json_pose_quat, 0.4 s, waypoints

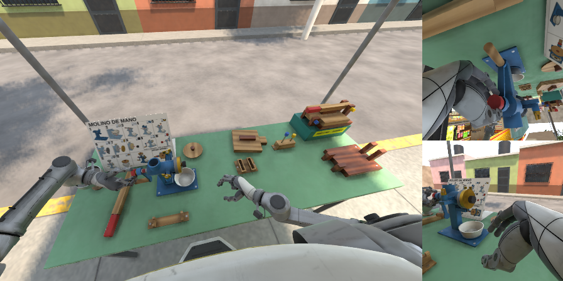R 363 -121 122, 17 67 -72, 93 14 34, 46, tips 13 19 134, 26 82 135, 7 82 136, -11 43 71. L 511 279 168, 9 -97 24, 36 25 90, 24, tips 15 -30 134, 26 -70 135, 6 -69 134, -11 -44 66. Base. Head -12 49. Camera 129 -15 761, 64 -13 -75, -20 -98 0
{"right": {"position": [0.363, -0.121, 0.122], "rotation": [0.148, -0.561, -0.739, -0.343], "gripper": 0.046, "thumb": [0.013, 0.019, 0.134], "index": [0.026, 0.082, 0.135], "middle": [0.007, 0.082, 0.136], "ring": [-0.011, 0.043, 0.071]}, "left": {"position": [0.511, 0.279, 0.168], "rotation": [0.778, 0.599, 0.148, -0.118], "gripper": 0.024, "thumb": [0.015, -0.030, 0.134], "index": [0.026, -0.070, 0.135], "middle": [0.006, -0.069, 0.134], "ring": [-0.011, -0.044, 0.066]}, "base": [0.000, 0.000, 0.000], "head": [-0.201, 0.852]}

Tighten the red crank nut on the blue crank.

{"right": {"thumb": [0.014, 0.020, 0.134], "ring": [-0.011, 0.044, 0.071]}, "left": {"position": [0.513, 0.279, 0.168], "rotation": [0.762, 0.582, -0.224, 0.172], "gripper": 0.009, "thumb": [0.016, -0.046, 0.129], "index": [0.024, -0.063, 0.133], "middle": [0.006, -0.064, 0.132], "ring": [-0.011, -0.045, 0.061]}, "head": [-0.200, 0.853]}
